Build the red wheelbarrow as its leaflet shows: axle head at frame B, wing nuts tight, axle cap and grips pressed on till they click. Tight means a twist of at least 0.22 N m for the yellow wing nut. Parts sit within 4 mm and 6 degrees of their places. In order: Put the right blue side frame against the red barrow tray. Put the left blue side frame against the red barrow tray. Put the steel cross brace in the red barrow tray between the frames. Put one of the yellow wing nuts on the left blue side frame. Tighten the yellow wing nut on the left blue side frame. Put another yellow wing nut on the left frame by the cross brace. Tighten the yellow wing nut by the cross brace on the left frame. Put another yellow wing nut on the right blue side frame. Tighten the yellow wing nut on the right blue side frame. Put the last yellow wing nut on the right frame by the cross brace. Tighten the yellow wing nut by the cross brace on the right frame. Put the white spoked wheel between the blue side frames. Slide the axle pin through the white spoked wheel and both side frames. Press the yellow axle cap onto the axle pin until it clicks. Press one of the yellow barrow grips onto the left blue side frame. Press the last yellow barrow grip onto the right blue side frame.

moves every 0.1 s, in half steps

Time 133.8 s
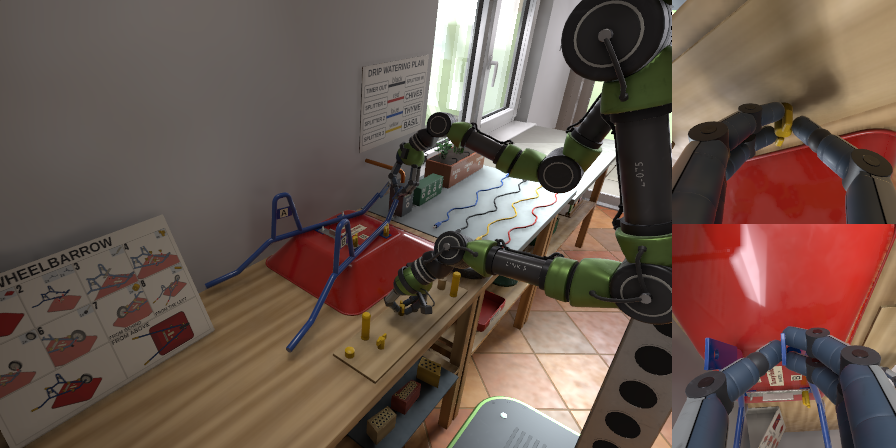C528 R547636559476593472576500435000t500493644i512507645m488506646e644599516 L541671463491593536403500477008t500515646i512492647m488488647e624597390

Lt500487495i500507497m500511496
Li500507497
Li500507497
Lm500510496
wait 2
L498482501
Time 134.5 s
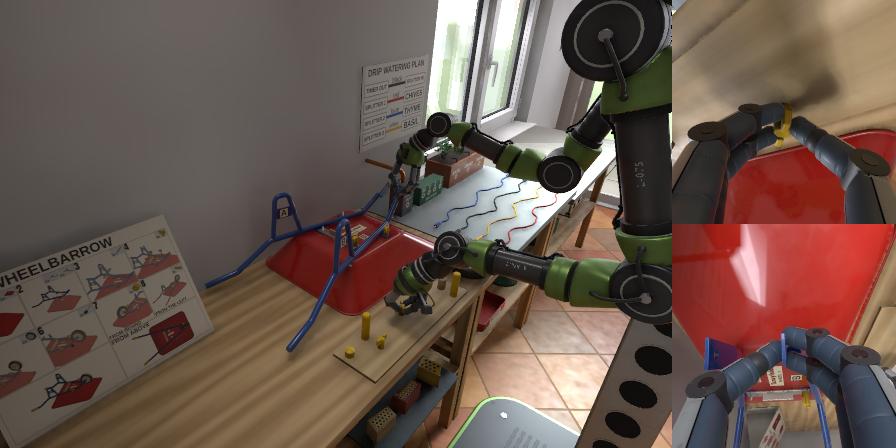C528 R547636559476593472576500435000t500493644i512507645m488506646e644599516 L541671463491593536403500477005t500513645i512492647m488489647e624597390

L497462504
L497442508
L495430518503500501500
L490420545510502502500
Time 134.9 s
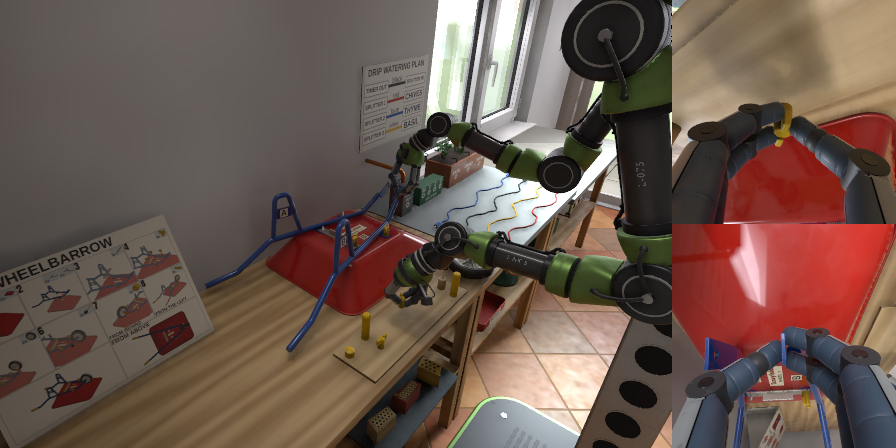C528 R547636559476593472576500435000t500493644i512507645m488506646e644599516 L540664464491593536403500476005t500513645i512492647m488489647e624596389

L486412573514506502500
L480406603517506503500
L478406621519506502500
L474410636516500501500
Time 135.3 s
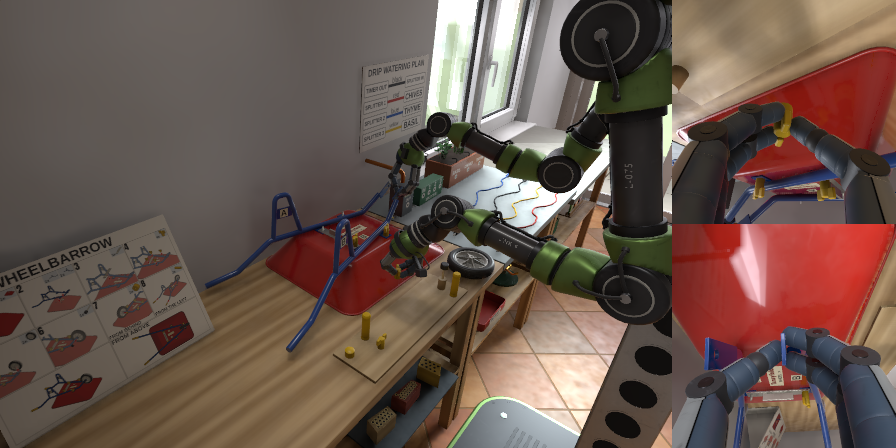C528 R547636559476593472576500435000t500493644i512507645m488506646e644599516 L538650477491589544402500479005t500513645i512492646m488489647e617599392

L468418642512494497500
L454432646504482494500
L440446648497472488500
L424464647489456485500
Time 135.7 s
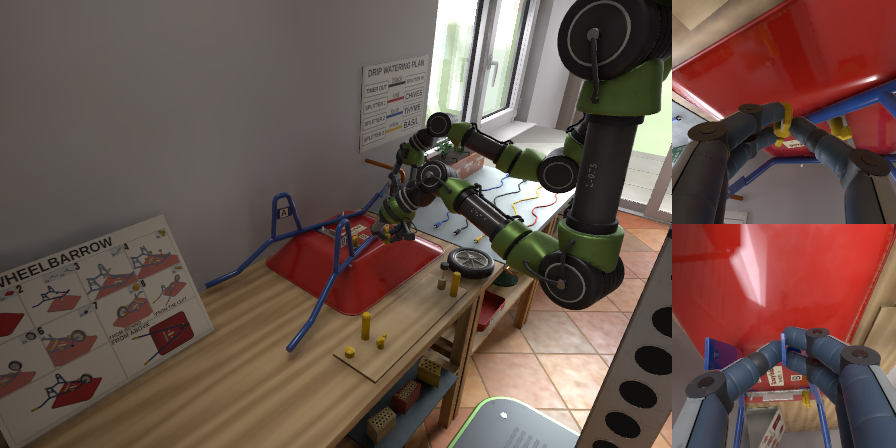C528 R547636559476593472576500435000t500493644i512507645m488506646e644599516 L531639499490588547404503472005t500513645i512492646m488489647e602604408

L411476642481444484500
L400486639477434484500t500488495i500509496m500512495
L397488636476428487500t500487494i500510495m500513494
L403488635480426494500t500485494i500511495m500514494
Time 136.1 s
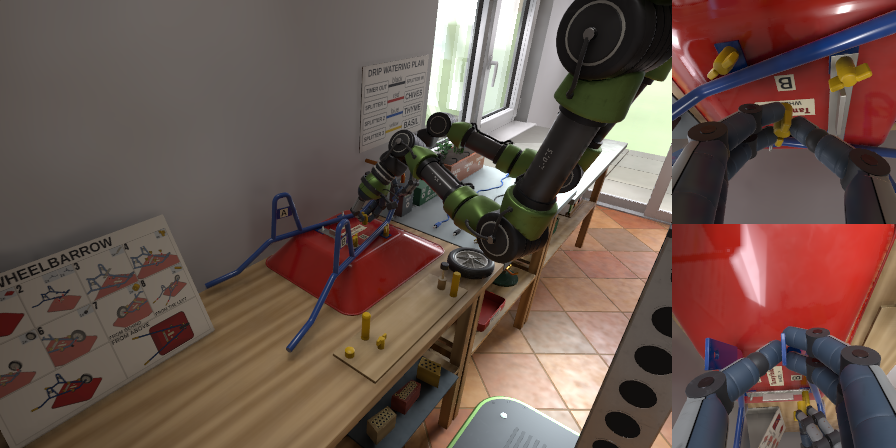C528 R547636559476593472576500435000t500493644i512507645m488506646e644600516 L517637521485593533418507443005t500513645i512493646m488489647e582600439

L413486633483430501500
L434486631491438509500m500514494
L453492624497448512500
L478510602502462513500
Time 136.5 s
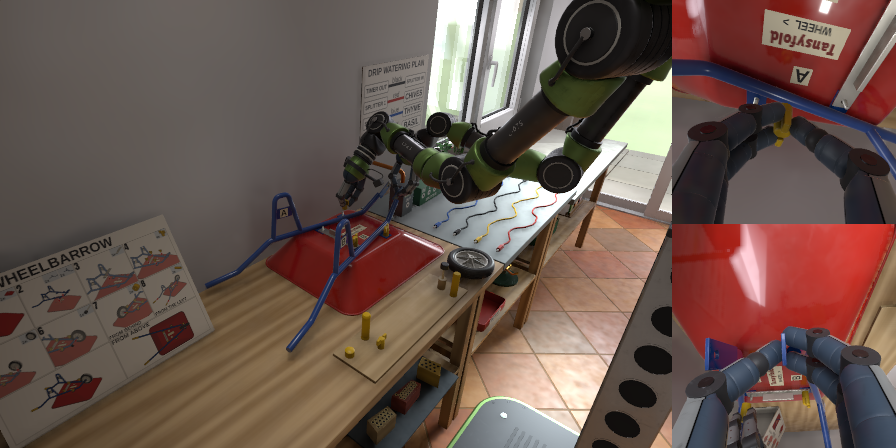C528 R547636559476593471576500435000t500493644i512507645m488506646e644600516 L504635542473594519443501418005t500512645i512493646m488489647e569583469

L492528575504476509500
L502540541
L502542519
L502532504501498502500
